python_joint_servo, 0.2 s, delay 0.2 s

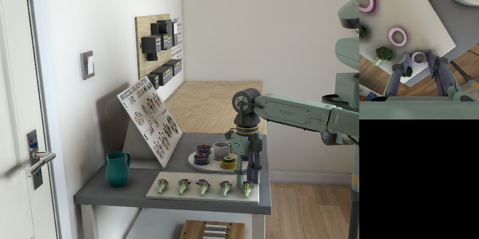R joints -95 104 74 123 69 96 16, 553 190 31, 0 0 -100, -74 -67 0, 46. Torso joints 534. Base. Camera 647 1368 545, 9 -96 -26, -100 -8 -3
arm.servo_j([-1.650, 1.819, 1.286, 2.149, 1.208, 1.670, 0.282])
arm.gripper.move(0.046)
torso.move(0.534)
base.move(0.000, 0.000, 0.000)

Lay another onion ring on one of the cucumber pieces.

arm.servo_j([-1.649, 1.818, 1.286, 2.149, 1.209, 1.671, 0.288])
arm.gripper.move(0.029)
